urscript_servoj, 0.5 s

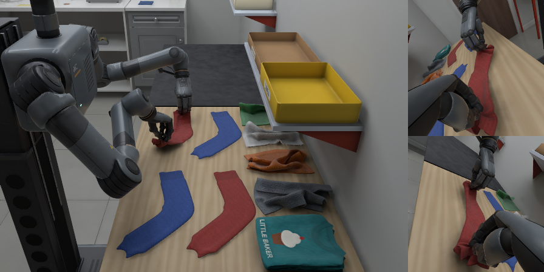R joints 40 23 -84 122 10 -75 56, 328 148 53, 1 0 -100, 66 75 0, 0, tips 16 51 119, 24 55 123, 6 56 124, -13 52 121. L joints -9 42 16 112 82 -97 -69, 400 386 52, 0 0 -100, -21 98 0, 0, tips 15 -48 120, 24 -55 124, 6 -58 124, -13 -52 121. Torso joints 683. Base. Camera 476 -1061 782, 1 86 -51, 100 -1 0
servoj([0.6918, 0.3997, -1.4626, 2.1301, 0.1740, -1.3136, 0.9790]) # right
rq_move(255) # right
set_thumb([0.016, 0.051, 0.119]) # right
set_index([0.024, 0.055, 0.123]) # right
set_middle([0.006, 0.056, 0.124]) # right
set_ring([-0.013, 0.052, 0.121]) # right
servoj([-0.1658, 0.7387, 0.2865, 1.9495, 1.4384, -1.6891, -1.2058]) # left
rq_move(255) # left
set_thumb([0.015, -0.048, 0.120]) # left
set_index([0.024, -0.055, 0.124]) # left
set_middle([0.006, -0.058, 0.124]) # left
set_ring([-0.013, -0.052, 0.121]) # left
set_torso([0.683])
set_base([0.000, 0.000, 0.0000])

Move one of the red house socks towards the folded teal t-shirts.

servoj([0.7312, 0.5739, -1.3094, 2.3123, 0.3453, -1.3544, 0.8985]) # right
set_thumb([0.021, 0.073, 0.106]) # right
set_index([0.022, 0.037, 0.115]) # right
set_middle([0.006, 0.046, 0.119]) # right
servoj([-0.0402, 0.7528, 0.2220, 2.0601, 1.4537, -1.7199, -0.9863]) # left
set_thumb([0.021, -0.074, 0.105]) # left
set_index([0.022, -0.036, 0.115]) # left
set_middle([0.006, -0.047, 0.119]) # left
set_base([0.000, 0.000, 0.0002])
